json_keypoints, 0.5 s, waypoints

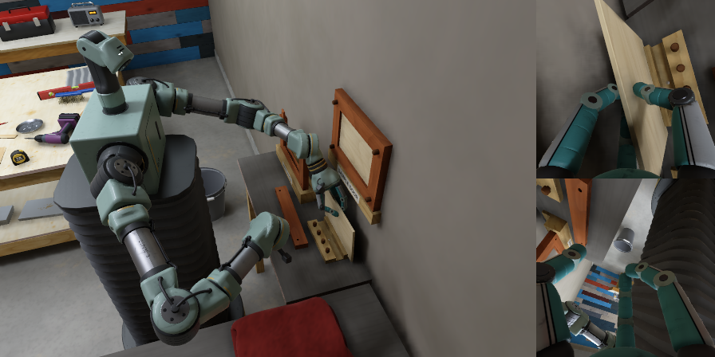R 382 -202 969, -7 64 -76, -99 -11 0, 37, tips 0 -62 147, 7 4 147, -8 4 147. L 648 -109 934, 39 -49 -78, -91 -32 -25, 3, tips 0 19 145, 5 1 146, -4 1 146. Base. Camera 366 -965 1841, 5 76 -65, 99 -11 -5
{"right": {"points": [391.1, -278.7, 1060.4, 410.4, -198.4, 968.8, 354.1, -204.6, 969.1], "thumb": [0.0, -62.1, 146.7], "index": [7.3, 4.0, 146.7], "middle": [-7.7, 3.8, 147.1]}, "left": {"points": [601.6, -50.5, 1027.6, 637.8, -113.1, 931.2, 659.2, -105.6, 937.2], "thumb": [0.0, 19.1, 144.7], "index": [5.3, 1.3, 146.1], "middle": [-4.4, 1.2, 146.0]}, "base": [0.0, 0.0, 0.000]}

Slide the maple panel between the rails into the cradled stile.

{"right": {"points": [394.0, -272.8, 1057.5, 413.2, -192.6, 965.9, 357.1, -198.8, 966.1], "thumb": [0.0, -62.1, 146.8], "index": [7.3, 3.6, 146.5], "middle": [-7.3, 3.6, 146.8]}, "left": {"points": [597.5, -49.7, 1031.6, 620.6, -117.0, 932.5, 661.1, -103.3, 942.3], "thumb": [0.0, -0.4, 134.1], "index": [-24.8, 14.6, 119.9], "middle": [26.0, 14.8, 119.8]}, "base": [0.1, -0.1, 0.000]}
